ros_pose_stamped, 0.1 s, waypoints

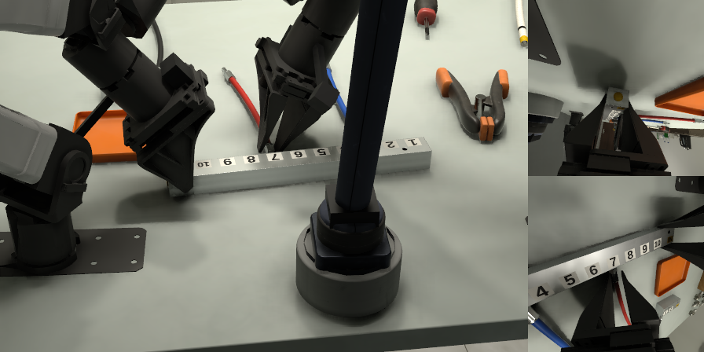R 214 64 22, -6 47 -88, -13 87 47, 18. L 165 166 17, 8 -62 -78, 99 13 0, 30. Camera -638 103 578, 82 -3 -58, -4 -100 -1
right_pose: {position: {x: 0.2138, y: 0.0637, z: 0.0218}, orientation: {x: 0.068, y: -0.968, z: -0.242, w: 0.012}}
right_gripper: {position: 0.0182}
left_pose: {position: {x: 0.1651, y: 0.1662, z: 0.0173}, orientation: {x: 0.623, y: 0.709, z: -0.217, w: 0.249}}
left_gripper: {position: 0.0299}

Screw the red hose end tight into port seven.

right_pose: {position: {x: 0.2138, y: 0.0591, z: 0.0186}, orientation: {x: 0.062, y: -0.894, z: -0.444, w: 0.025}}
right_gripper: {position: 0.0188}
left_pose: {position: {x: 0.1655, y: 0.1658, z: 0.0175}, orientation: {x: 0.624, y: 0.710, z: -0.212, w: 0.249}}
left_gripper: {position: 0.0206}
